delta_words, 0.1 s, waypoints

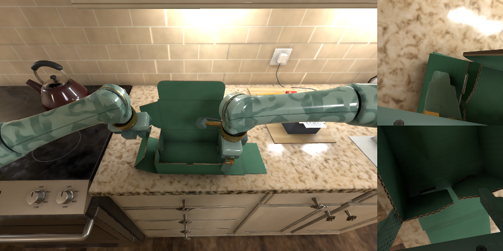R 116 441 309, 1 99 16, 6 -16 98, 103. L -162 424 372, 10 92 37, 99 -10 -1, 0. Base. Head 0 46. Camera 512, 0 72 70, 100 0 0

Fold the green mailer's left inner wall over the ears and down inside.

R right 1 down 10 away 1 tipnear 2 ccw 1 close 1 L right 37 up 11 away 1 tipleft 2 B500500500 E502500
